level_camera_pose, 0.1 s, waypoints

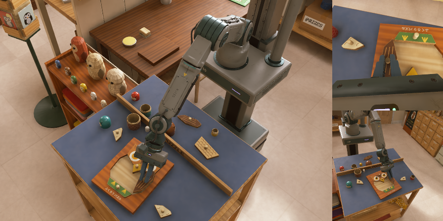R -74 1086 553, -27 79 -55, -90 0 44, 11. Camera 1144, 0 78 63, 100 -1 0
R482772388473579445410500544011

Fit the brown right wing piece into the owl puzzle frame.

R481773388474579445410501544000
